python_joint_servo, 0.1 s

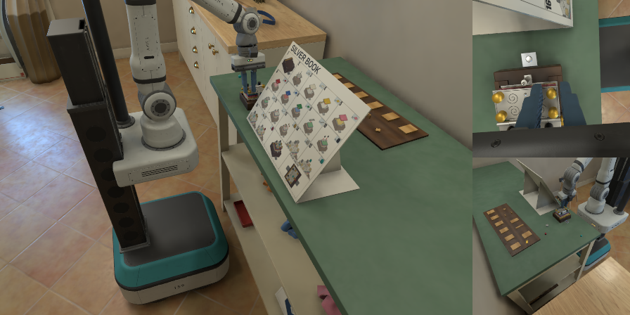R joints -4 -4 130 -15 56 104, 389 -23 924, 0 -21 -98, -100 1 0, 20. Torso joints 359. Base. Camera 12 -1033 1506, 23 73 -64, 95 -31 -1
arm.servo_j([-0.075, -0.070, 2.273, -0.260, 0.973, 1.809])
arm.gripper.move(0.020)
torso.move(0.359)
base.move(0.000, 0.000, 0.000)

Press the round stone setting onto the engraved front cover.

arm.servo_j([-0.078, -0.084, 2.257, -0.255, 1.003, 1.803])
arm.gripper.move(0.026)
